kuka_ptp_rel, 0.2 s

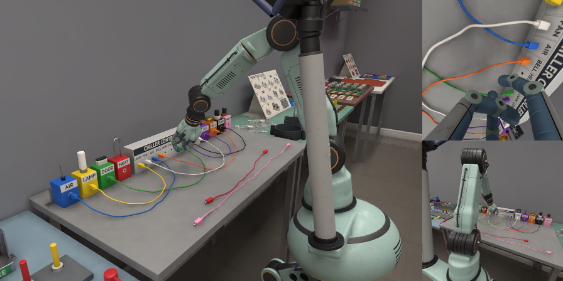R joints -14 6 117 -40 27 67, 482 55 901, 44 -15 -89, 83 -31 46, 28, tips 0 28 102, 17 9 147, -17 9 147. Torso joints 149. Base. Camera -253 933 1354, 53 -77 -34, -82 -57 1

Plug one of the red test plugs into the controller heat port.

PTP_REL {A1 3.72, A2 -2.92, A3 4.25, A4 -1.33, A5 0.51, A6 6.35}
GRIP(28.2)
